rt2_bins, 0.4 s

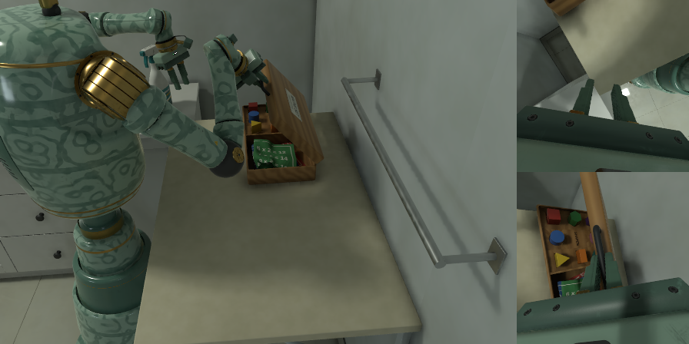R 541 -129 238, 74 5 -67, 60 -49 63, 10. L 438 160 173, 12 -20 -97, -98 -18 -8, 30. Base. Camera -271 -1016 805, 53 60 -60, 73 -68 -4

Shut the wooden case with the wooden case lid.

0 107 145 102 118 116 128 239 128 128 128 128 128 128 186 128 128 128
